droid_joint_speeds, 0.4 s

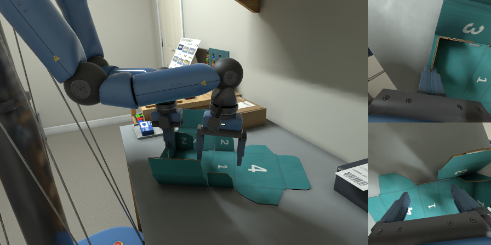R joints -2 19 77 2 -101 -75, 531 -195 105, -9 2 -100, -97 23 9, 94. L joints -36 6 88 0 -94 -68, 393 -15 63, -1 0 -100, 97 -24 -1, 3. Torso joints 816. Base. Camera 436 -778 449, 1 93 -38, 100 -4 -6

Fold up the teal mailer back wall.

[0.03, 0.08, -0.43, 0.02, 0.27, -0.02, 0.00, 0.00, 0.00, -0.01, 0.00, 0.00, 0.00, 1.00, 0.000, 0.000, 0.000, 0.000]
